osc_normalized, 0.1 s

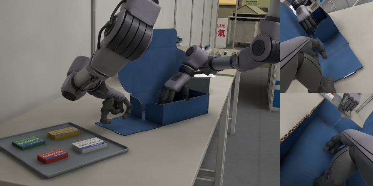R 327 -19 837, 0 0 -100, -13 99 0, 70, tips 15 4 124, 24 88 125, 5 89 124, -15 89 122, -37 89 109. L 253 279 847, 3 -11 -99, -26 96 -11, 28, tips 16 -17 109, 24 -76 110, 5 -43 75, -11 -40 66, -27 -38 59. Base. Camera -808 824 1242, 83 -50 -24, -51 -86 3

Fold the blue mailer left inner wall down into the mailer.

[0.000, 0.000, 0.000, 0.000, 0.000, 0.000, -0.42, 0.000, 0.000, 0.000, 0.000, 0.000, 0.000, 0.000, 0.000, 0.000, 0.000, 0.000, 0.000, 0.000, 0.000, 0.000, -0.003, 0.005, -0.005, 0.000, 0.000, 0.000, 0.41, 0.000, 0.000, 0.000, 0.000, 0.000, 0.000, 0.000, 0.000, 0.000, 0.000, 0.000, 0.000, 0.000, 0.000, 0.000, 0.000, 0.000, 0.000]
